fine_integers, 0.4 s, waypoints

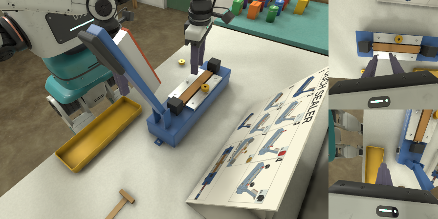R 383 -56 955, 0 0 -100, 100 7 0, 0. L 464 208 923, 0 1 -100, 29 -96 -1, 44. Camera 804 -300 1385, -48 46 -75, 74 67 -6
38255,-5644,95484,21361,22999,-48,0,46427,20791,92337,-31014,-4558,32,4373

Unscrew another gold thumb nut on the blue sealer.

38261,-5622,95528,21373,23011,-39,37,52698,16591,93443,-31132,4018,-69,4373
